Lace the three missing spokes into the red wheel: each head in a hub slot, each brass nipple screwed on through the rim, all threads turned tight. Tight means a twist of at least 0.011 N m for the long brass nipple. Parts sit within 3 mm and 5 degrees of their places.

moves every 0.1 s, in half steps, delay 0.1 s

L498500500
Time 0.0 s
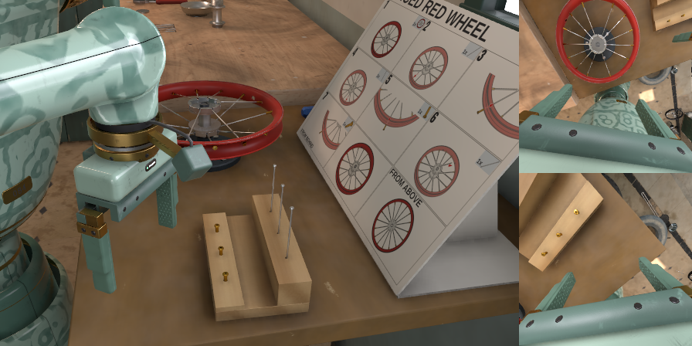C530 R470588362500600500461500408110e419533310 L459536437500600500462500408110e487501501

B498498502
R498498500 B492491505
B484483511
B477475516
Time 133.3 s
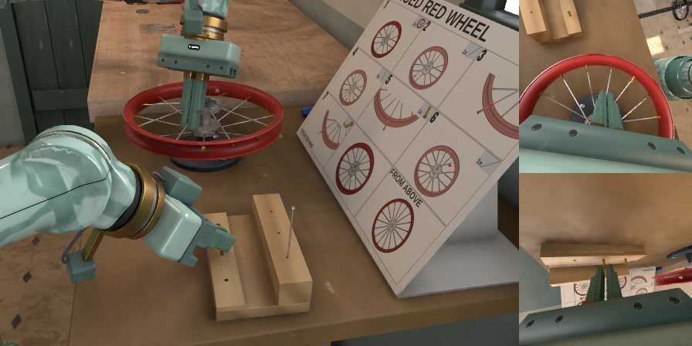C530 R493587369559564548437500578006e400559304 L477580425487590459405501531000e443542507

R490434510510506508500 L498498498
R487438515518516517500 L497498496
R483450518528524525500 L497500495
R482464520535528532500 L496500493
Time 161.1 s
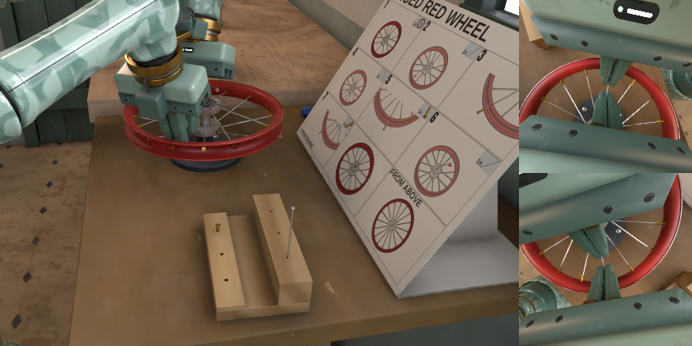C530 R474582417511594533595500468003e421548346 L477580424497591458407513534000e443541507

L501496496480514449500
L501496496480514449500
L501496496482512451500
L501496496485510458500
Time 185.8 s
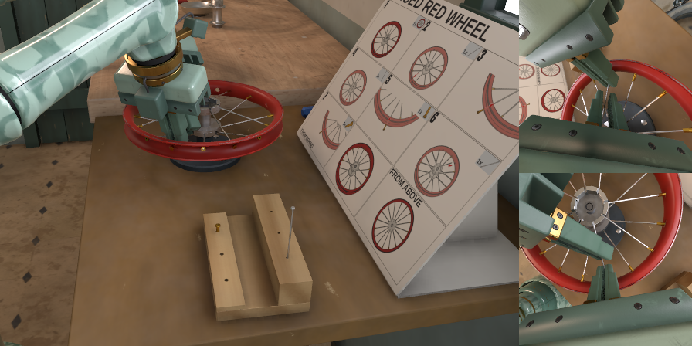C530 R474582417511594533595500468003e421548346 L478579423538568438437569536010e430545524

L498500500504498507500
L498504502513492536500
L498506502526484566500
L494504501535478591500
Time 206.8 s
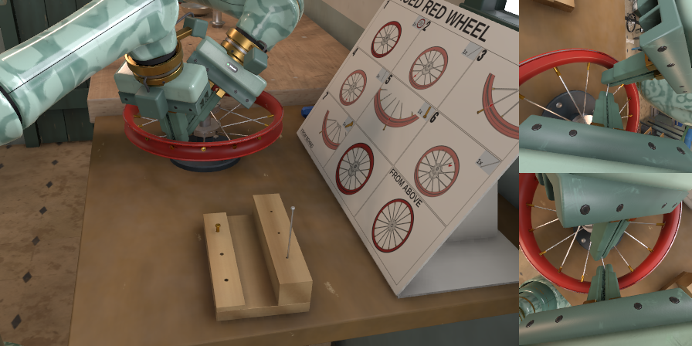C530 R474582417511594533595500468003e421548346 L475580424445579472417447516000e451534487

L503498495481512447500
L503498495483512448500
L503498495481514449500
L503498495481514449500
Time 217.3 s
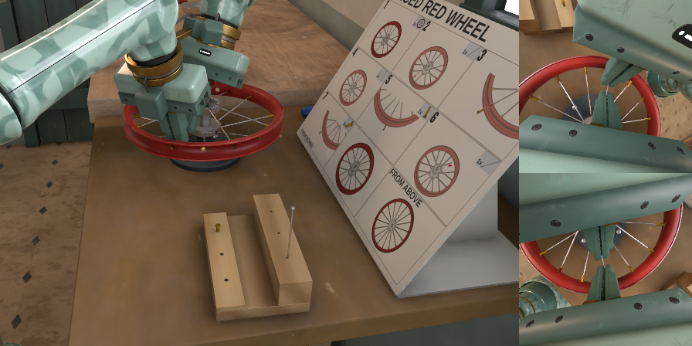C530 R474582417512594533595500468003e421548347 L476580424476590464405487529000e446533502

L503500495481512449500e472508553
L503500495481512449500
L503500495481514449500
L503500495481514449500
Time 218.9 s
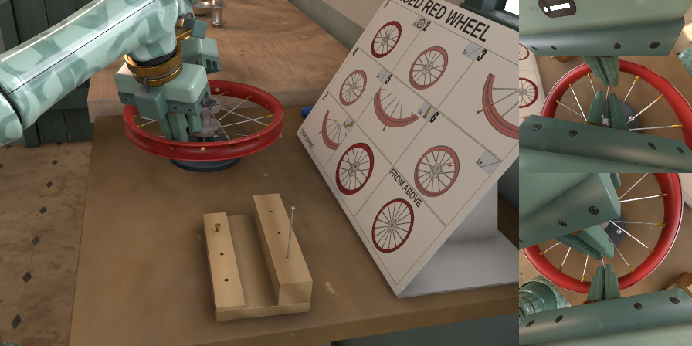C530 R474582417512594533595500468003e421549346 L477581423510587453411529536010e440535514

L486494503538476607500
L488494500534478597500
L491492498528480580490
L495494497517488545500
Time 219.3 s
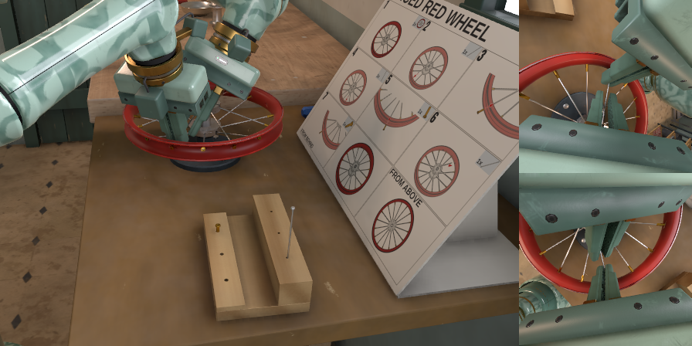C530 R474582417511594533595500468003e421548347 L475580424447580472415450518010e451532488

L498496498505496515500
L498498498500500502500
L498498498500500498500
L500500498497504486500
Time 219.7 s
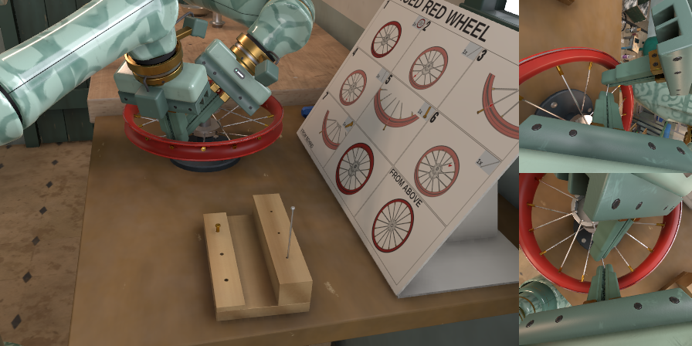C530 R474582417511594533595500468003e421548346 L475579424433569473427432509000e452533479

L500502498492506473500
L502502498485510458500
L504502497482512451500
L504502497481512449500
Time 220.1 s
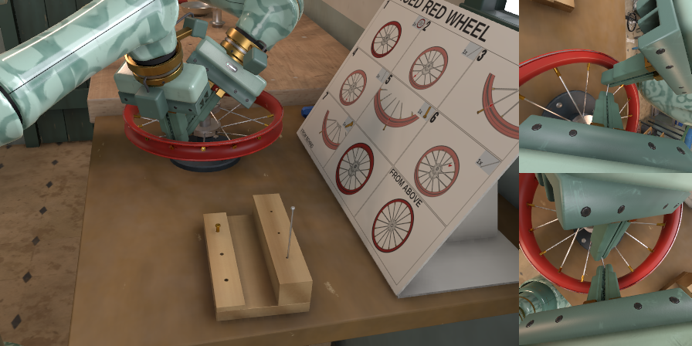C530 R474582417511594533595500468003e421548346 L475580424445579472416448516000e451532487

L504500497483512448500
L504500497483514448500
L504500497481514449500
L504500497481512449500
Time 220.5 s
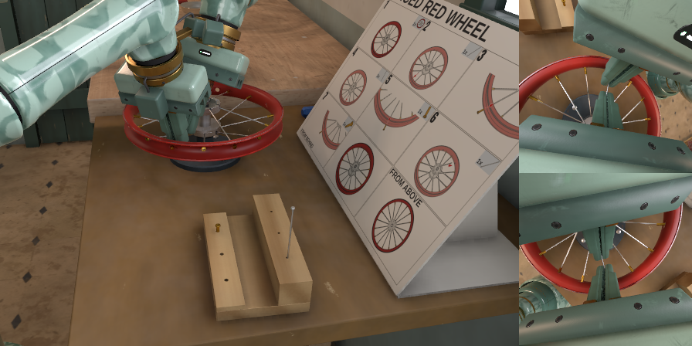C530 R474582417511594533595500468003e421548346 L476580424476590465405486529000e446532501

L503500495481512449500
L503498495481514449500
L503498495481514449500
L503498495481512449500
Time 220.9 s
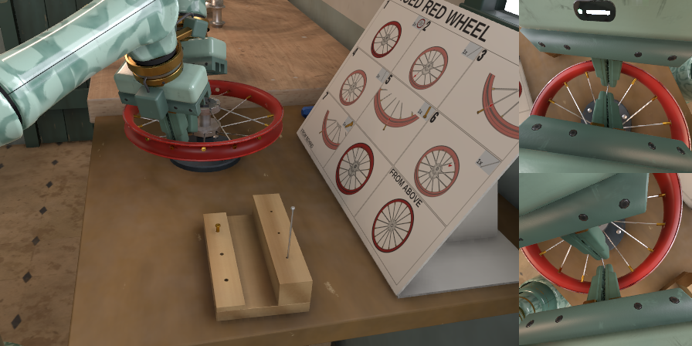C530 R474582417511594533595500468003e421549346 L477580423508588453411528536000e440535514

L503498495480512451500e464516546
L503498495483510458500
L501498496487508468510
L501500496494504481500
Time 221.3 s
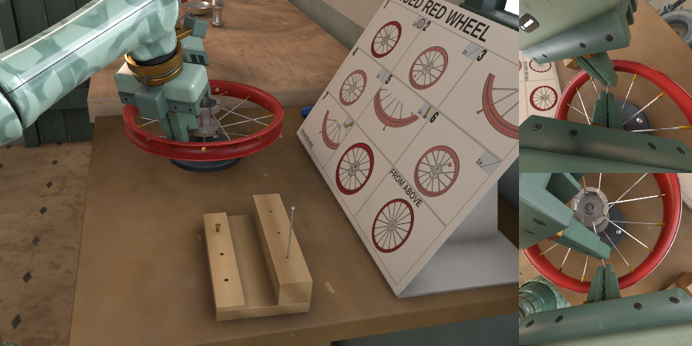C530 R474582417512594533595500468003e421548346 L478579423534573440431562537000e433539523

L500500498
L498500500500500500500
hold
hold
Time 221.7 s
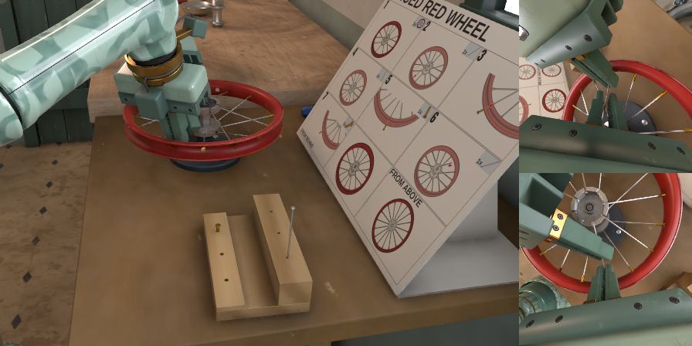C530 R474582417512594533595500468003e421548346 L478579423539568438437569536010e431540525

hold
R498498498500500500500
L500498498
hold
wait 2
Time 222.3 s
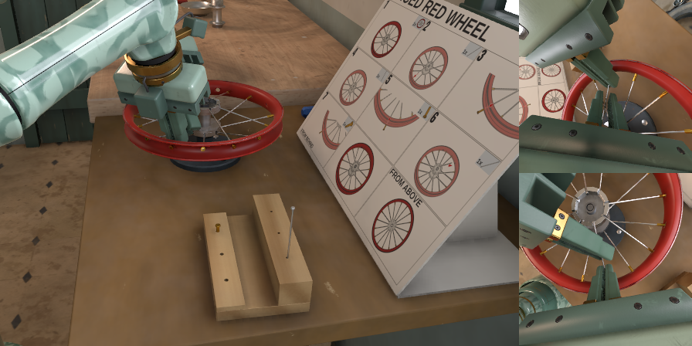C530 R474582417511594533595500468003e421548346 L478579423539568438437569536010e431540525

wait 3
R498498500500500500510 L498502500509494523500
R500498500500500500507 L496504503518488549500
R500492498 L496502503526484568500
R499484496500500500506 L493502504528484578500
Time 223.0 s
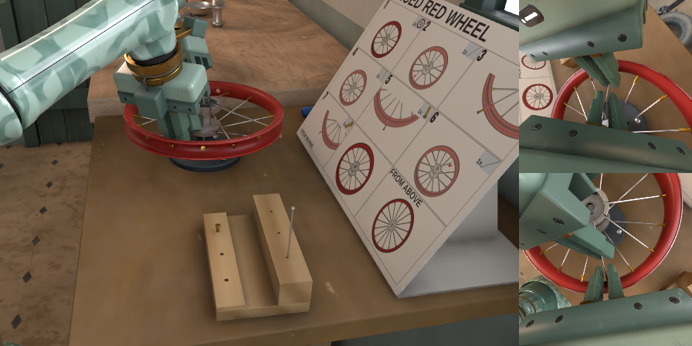C530 R474582417511594533595500468010e421548347 L478580423524581446421548537010e434538521

R498466490 L490498502524486569500
R496452482500498498506 L492496502520488551503
R493446465499490494500 L496498501512492528500
R490448449498482490500 L498500500504498509496
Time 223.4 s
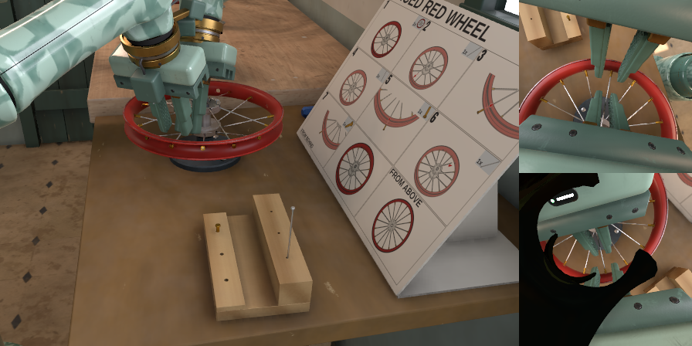C530 R473574414512594533595499469021e422544345 L476580423489591460405502532013e443533507

R491458445498470482500 L496500501500504502500
R492470449497458474500 L494498501500508500500
R494482452494450471500 L494498501500510498500
R495486456494448469500 L495500503500510498500
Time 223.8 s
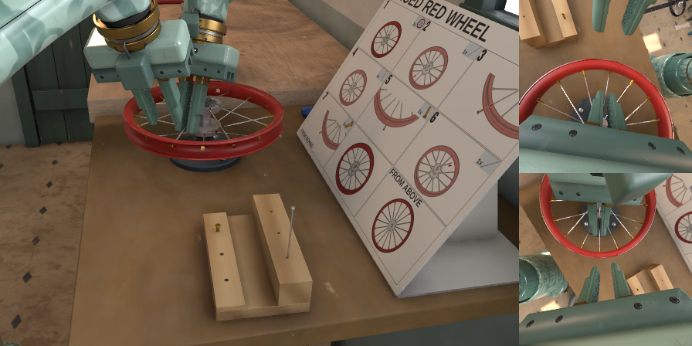C530 R472566403518592535598483494021e420540333 L476580424485591461407500536008e444533506

R498488460493448467500 L493500504500514500500
R498488460491448465500 L491498504500516500500
R498490458489448466500 L489498504500520500500
R498490458489448466500 L485500507500524500500
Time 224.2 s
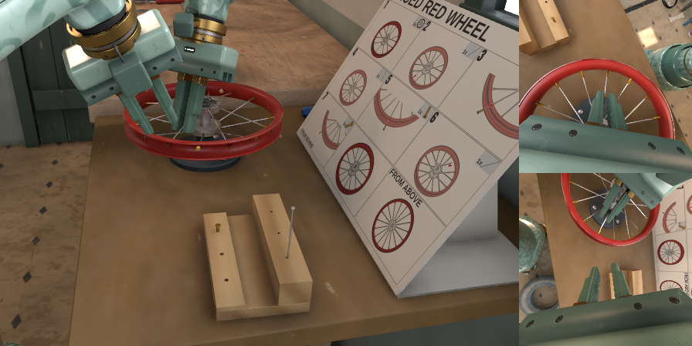C530 R472563394527588538585460533021e415540321 L474580424482591463411501546008e444532505

R498492458487450464500 L486500509500526500500
R498494458486450462500 L484498511502530500500
R498496458485452464500 L484498513502536500500
R498496460482452463500 L482498514500540500500
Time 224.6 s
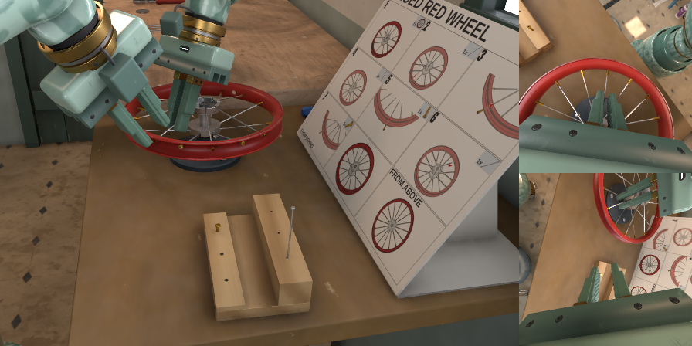C530 R472562384536584542553445565021e409541310 L471580426474591468423500564008e445531504

R498496462482452463500 L481500518500542500500
R499498464480454463500 L482498522500546500500
R499498464480456461500 L484498524500550500500
R497500466478456460500 L485500527500554500500
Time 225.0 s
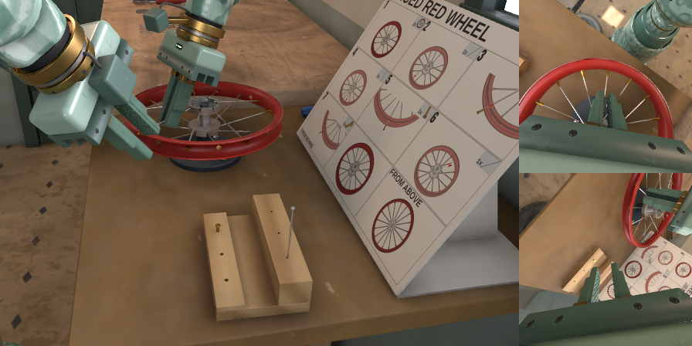C530 R472562376544579544511447584021e403542302 L467580430465591478448501585008e446529503

R498502470476456460500 L488500529500556500500
R499502474476456460500 L490498533500558502500
R499504476474458460500 L495498534500558502500
R500504478474460460500 L497498533500560500500
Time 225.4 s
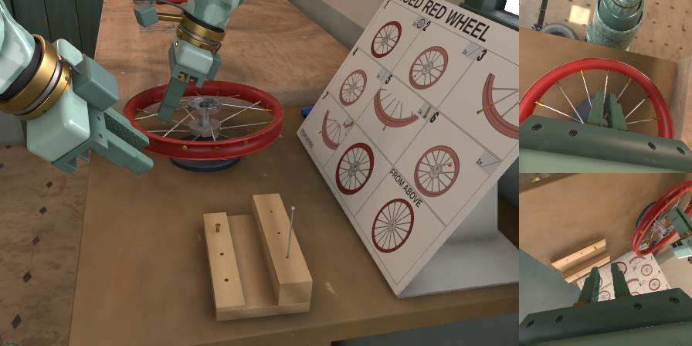C530 R472562370552572546469466588021e396543295 L465580437459591494487500599008e446526500

R500506482474464462500 L500498533500560500500
R499508486475468466500 L505498534500558500500
R500508490481476475500 L508498531500556500500
R501508494489484484500 L510498529500556500500
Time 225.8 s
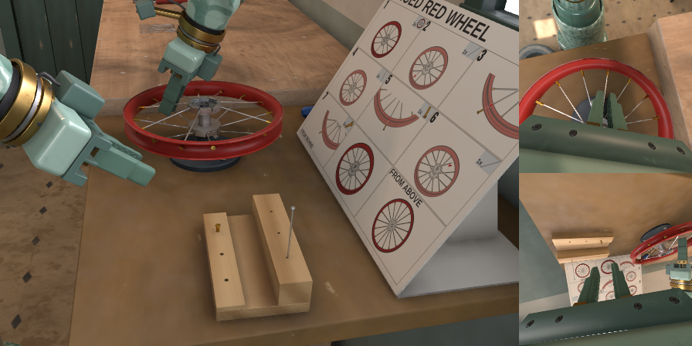C530 R472564366558566548441494580021e390545291 L466580444461591512530501595008e447520497

R500504498494492491500 L511498526500554500500
L513498524500548500500
L515498522500544500500
L516500517500542500500
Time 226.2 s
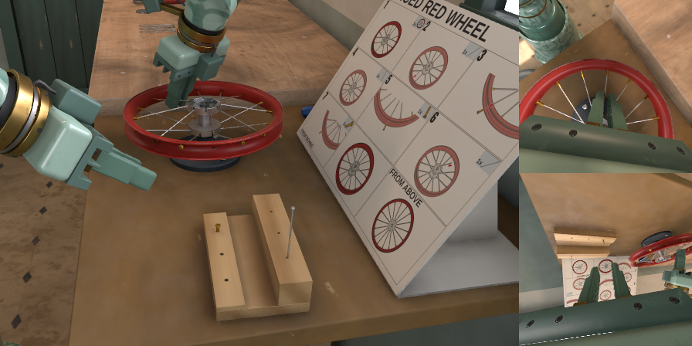C530 R472565365559565548437501577021e389545290 L469580449468591526564501577008e446516494

L515500513500538500500
L513500514500532500500
L512498510500528500500
L512498508500524500500
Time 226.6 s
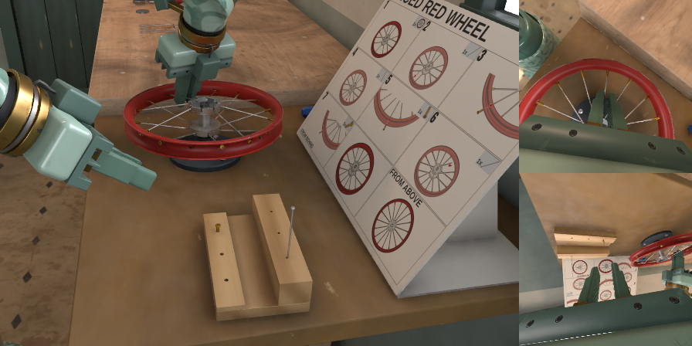C530 R472565365559565548437501577021e389545290 L472580453476591533582501557008e446513493

L509498506500520500500
L507498505500518500500
L505500505500516498500
L505500503500512498500
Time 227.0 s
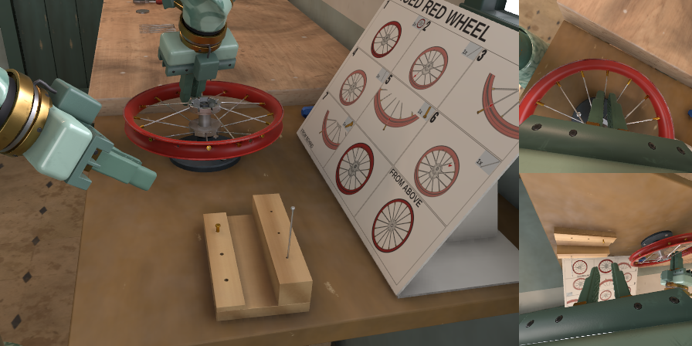C530 R472565365559565548437501578021e389545290 L474580454481591537590501544008e446511492

L505498503500510500500
L504498501500508500500
hold
L500498500500502500500
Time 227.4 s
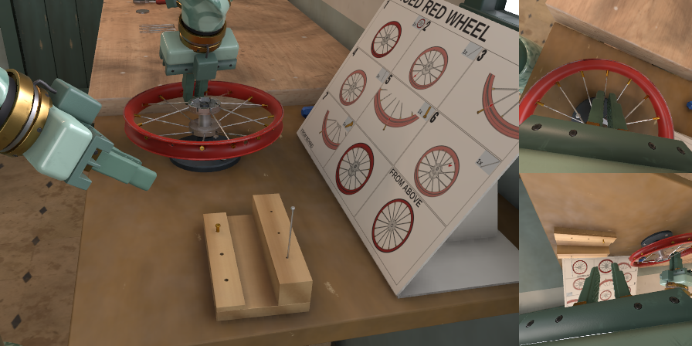C530 R472565365559565548437501578021e389545290 L475580454485591538593500537008e445511492

L498492500
L498482500500500500509
L501466496495500497500
L505454487487500495517
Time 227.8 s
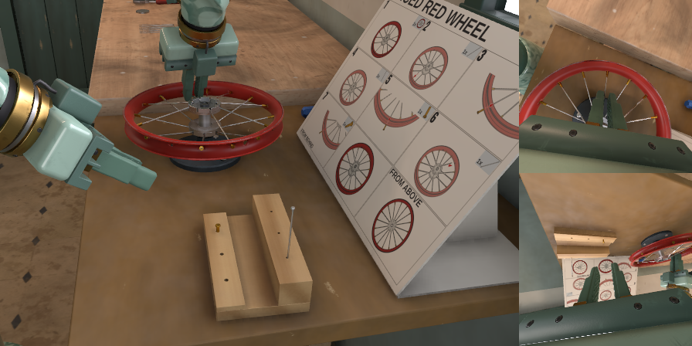C530 R472565365559565548437501578021e389545290 L475578454485591538593500537017e445510492

L511450465473498489500
L522452438462498483500
L531460410453498479500
L541468388451498477500
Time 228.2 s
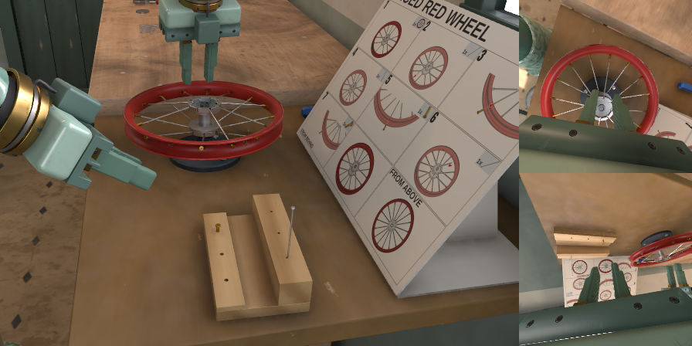C530 R472565365559565548437501578021e389545290 L479567444494598517593499537025e443507495

L544476375453498479500
L545484369456500482500
L545490369458500482500
L545494369458498482500
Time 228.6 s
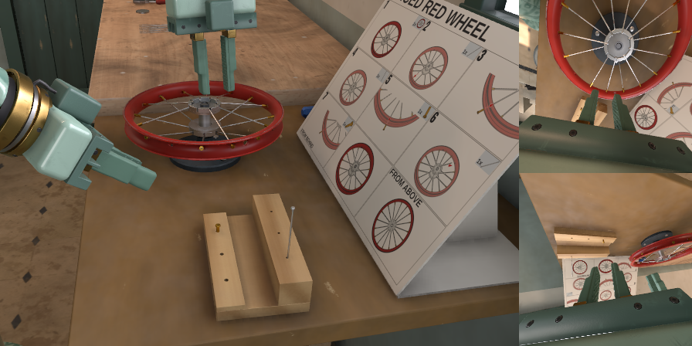C530 R472565365559565548437501578021e389545290 L489562417509598483592498539025e447513490

L545498369458498484500
L544502367458500484500
L544506367455500480500
L543510371453498479500
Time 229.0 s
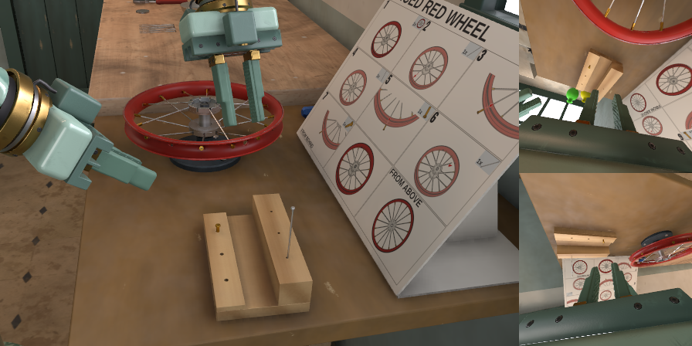C530 R472565365559565548437501578021e389545290 L499562390520587455592499540025e451522478

L539518382453498481500
L535526399456500482500
L523526430466500484500
L512520459480498490500
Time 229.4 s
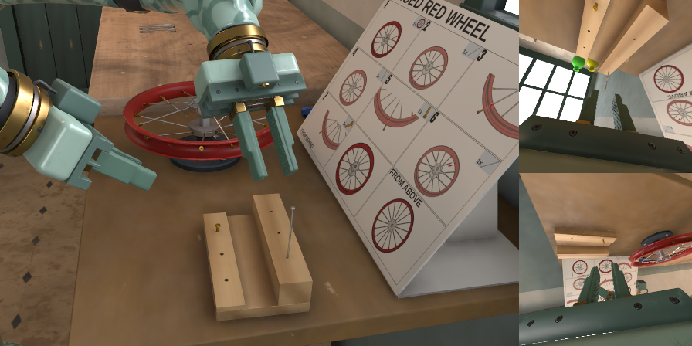C530 R472565365559565548437501578021e389545290 L507566366530566431591500541025e453536466

L504510481
L501506494496500499500
hold
hold
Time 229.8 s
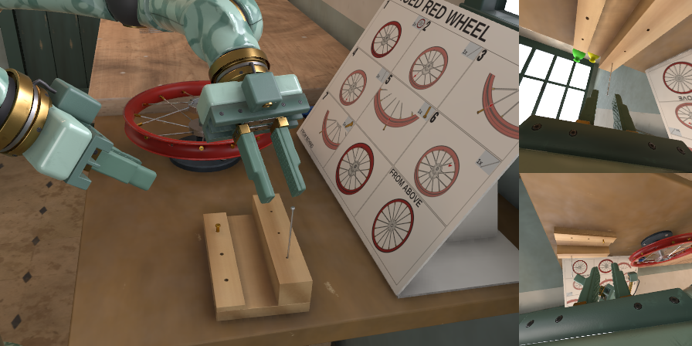C530 R472565365559565548437501578021e389545290 L509568363533560427591500541025e452541464

L502508498500500498497
L503522493500500498492
L507540486
L511550482500500500496
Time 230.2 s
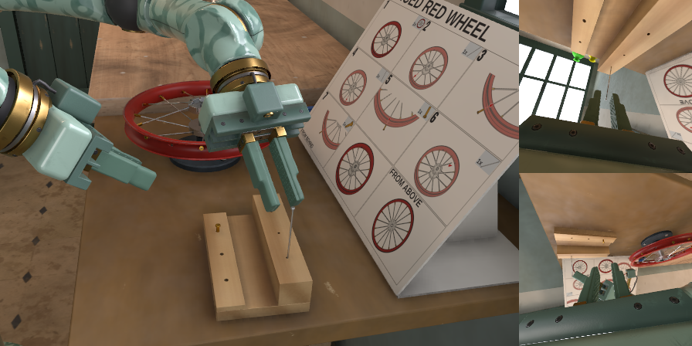C530 R472565365559565548437501578021e389545290 L510572362533560427591500541017e452543463

L509544484
L505534487
L504520491
L503512493
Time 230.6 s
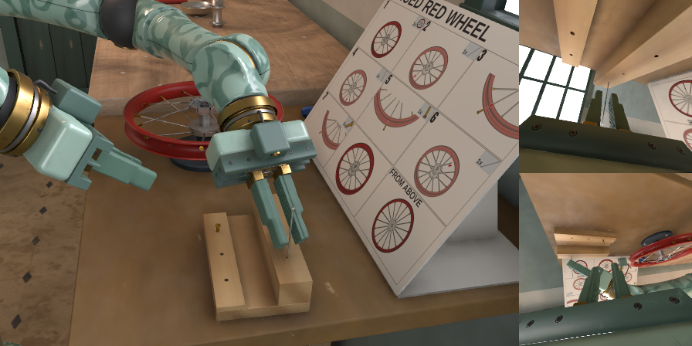C530 R472565365559565548437501578021e389545290 L512581358533560427591500541013e451548457

hold
hold
L498498502500500500487
hold
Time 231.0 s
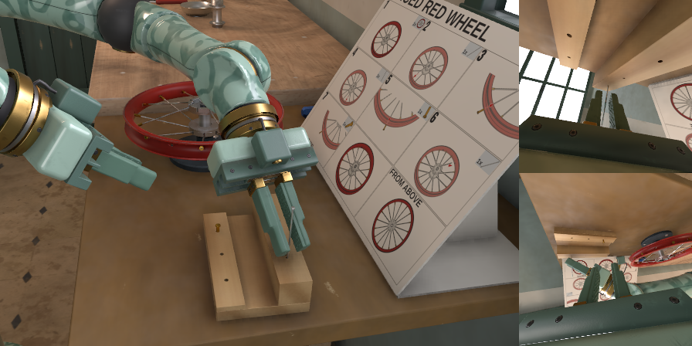C530 R472565365559565548437501578021e389545290 L512582358533560427591500541013e450549456

hold
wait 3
L500496500
L500484500
L500468500
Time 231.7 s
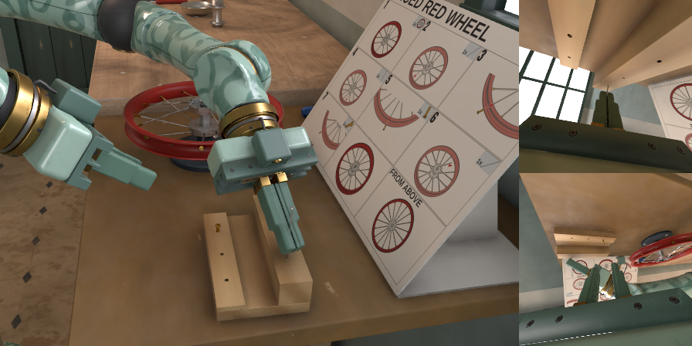C530 R472565365559565548437501578021e389545290 L512581358533560427591500541000e450549456

L498450500
L498438500
L498444500
L500460500
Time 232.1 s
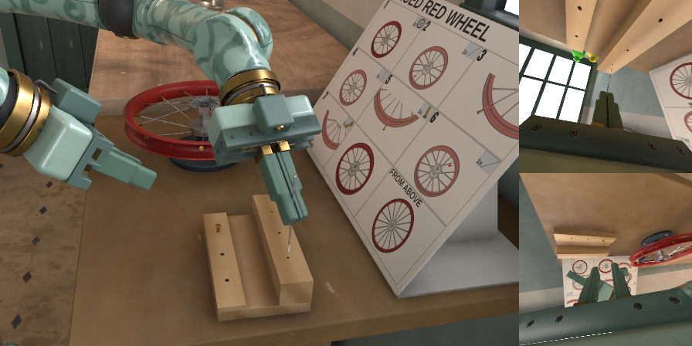C530 R472565365559565548437501578021e389545290 L512571358533560427591500541000e451543456

L500480500
hold
L498498500
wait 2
L497494505499496506500
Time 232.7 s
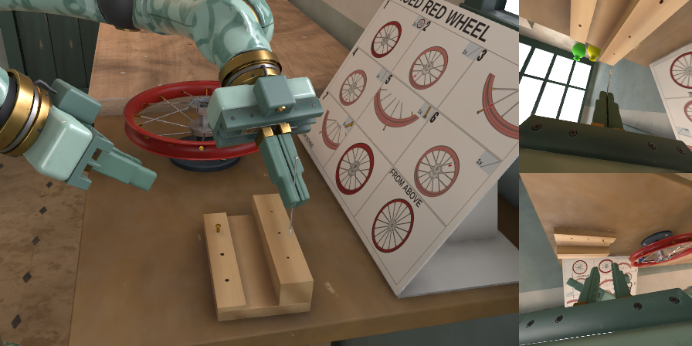C530 R472565365559565548437501578021e389545290 L512567358533560427591500541000e451541456

L495486507499490516500
L493480514498482529500
L487476519496476540500
L484476530495470546500
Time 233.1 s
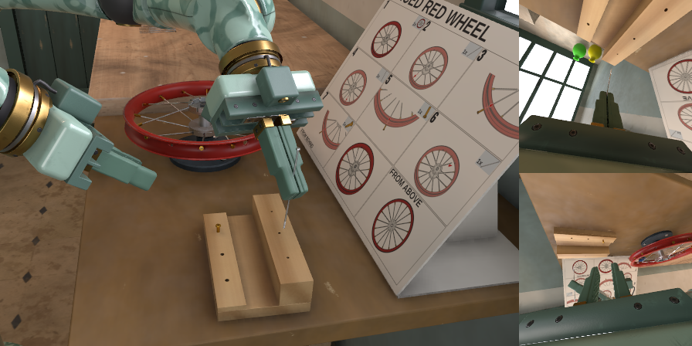C530 R472565365559565548437501578021e389545290 L511565359531563429587511548000e451538456

L479480537496466550500
L476482544496464550500
L471486549498464549500
L468488555500464549500e503476546
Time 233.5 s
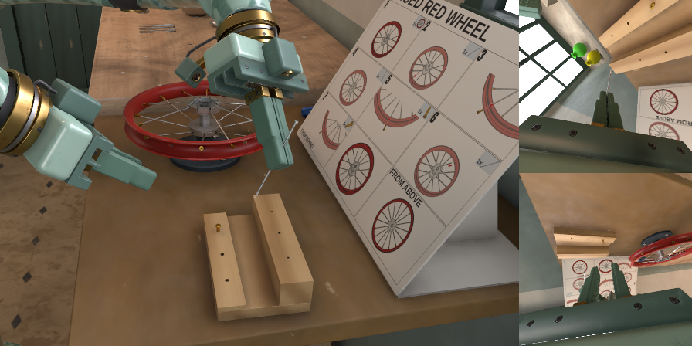C530 R472565365559565548437501577021e389545290 L507560366524570432564541565000e452534462

L467490560502462549500
L466494564502460549500
L464498566504460548500
L463500569506460548500
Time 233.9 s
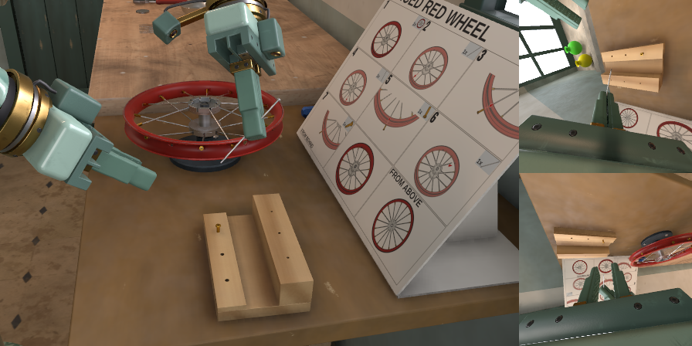C530 R472565365559565548437500577021e389545290 L500558379516577438524558578000e452530473

R500500500 L461500569505458546500
R506506507 L461504571507458544500
R515514515 L461506571509456543500
R531526524 L463510571511456545500
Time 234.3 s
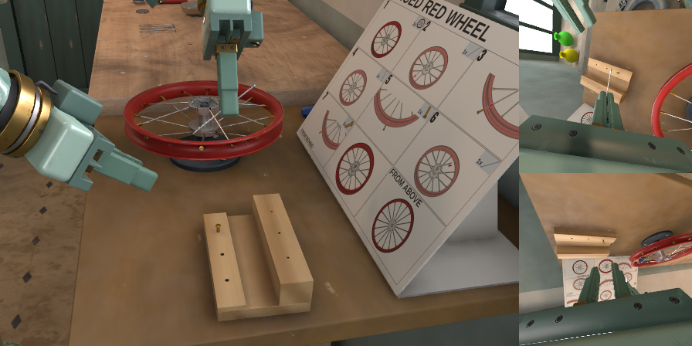C530 R472565366559565548437501577021e389546290 L492559394507582444479556580000e451529485

R544536534502500500500 L464512566511456543500
R551546541 L466516564512454540500
R551550543 L466518562514454540500
R544548536 L469520557514454538500
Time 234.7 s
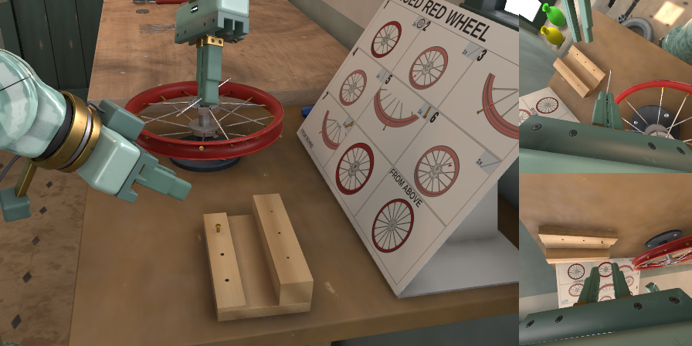C530 R481573373559564549437500577021e397550297 L484562408498587451438537569000e448529496

R534544528500500500500 L472524553515454536500
R522538518 L473532548517458531500
R512532510 L476538542514466528500
R507522505 L482538530508478519500
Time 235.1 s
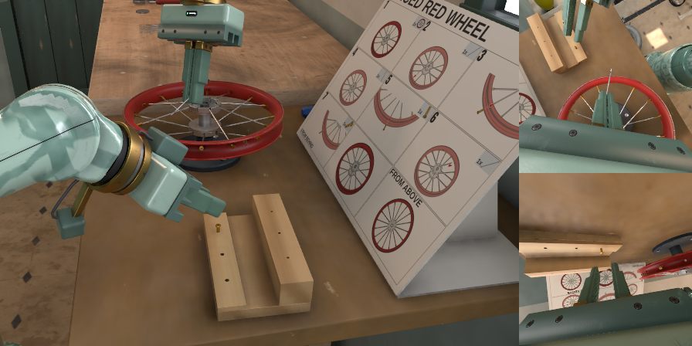C530 R489583379559565549436499577021e402555305 L478567420490590458411511545000e445530503

R503514504 L488530521506488509500
R500506502 L492516512
hold
hold
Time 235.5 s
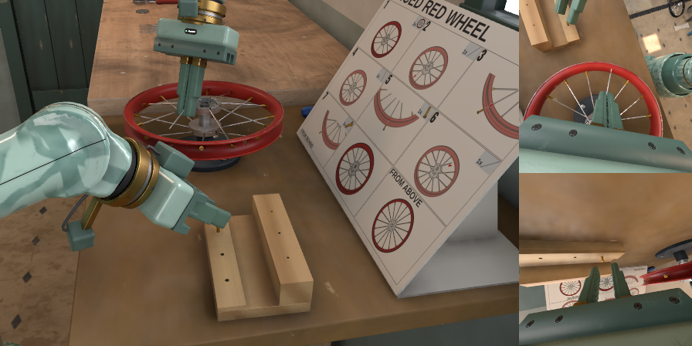C530 R490587380559564549437500577021e403557306 L476574424486591461406501535000e444533506

L500498498
R498500500500500500497
R500502500 L500504500
R502506502500500500494 L502512502498498500500
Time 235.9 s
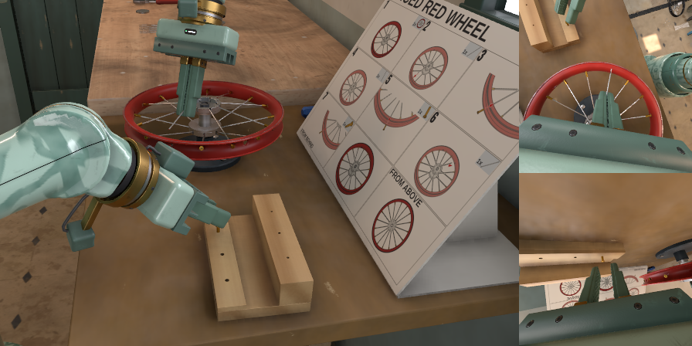C530 R490587380559564549437500577018e403557306 L476574424486591461406501535000e444533506

R503510504 L503518504
R503514504 L503520504
R502510502 L501518504
R502506502 L501512504
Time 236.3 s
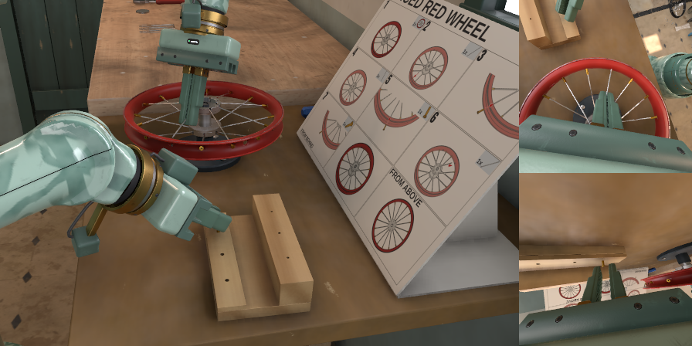C530 R491589380559564549436500577014e403558307 L476578425486591460406501534000e444535507

L498508502
L500506502
L500502500500500502500
hold
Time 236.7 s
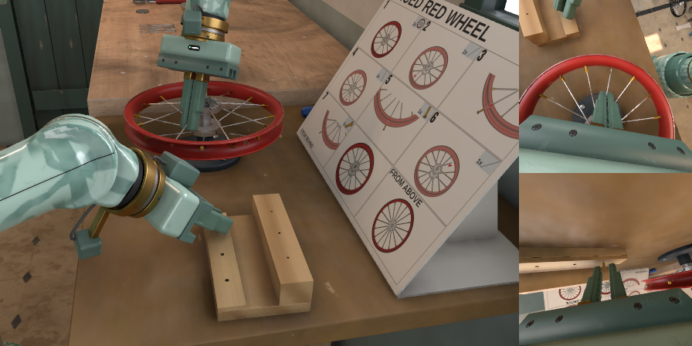C530 R492590381559564549437500577014e403559308 L477580425486591460406501534000e444536507

L498498500500500500500
hold
R498500500500500500486
hold
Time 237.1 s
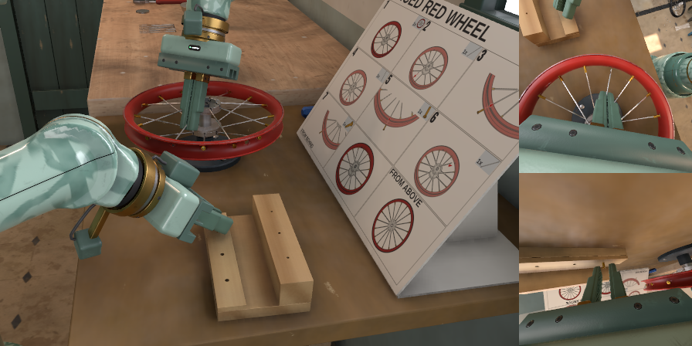C530 R492590381559564549437500577011e403559308 L476580425486591460406500534000e444536507

hold
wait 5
R500496498 L500500500500496498500
R500490498 L500500498500494498500
R498474500 L500498500
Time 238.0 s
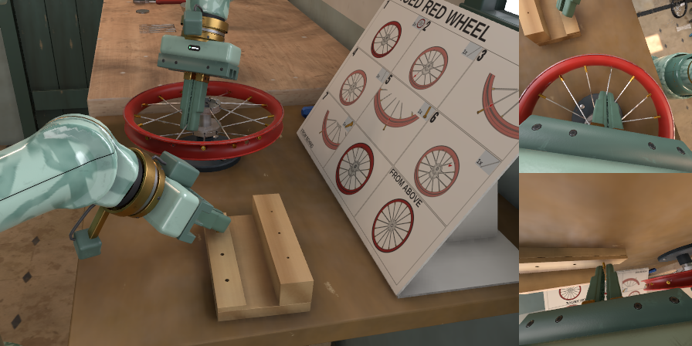C530 R492590380559564549436499577006e403559308 L477580425487591460405501533000e444536507

R498460500 L500498500500498500500
R495444503505504503500
R491434508510508508500 L498500498
R488438511518514517500 L497500496
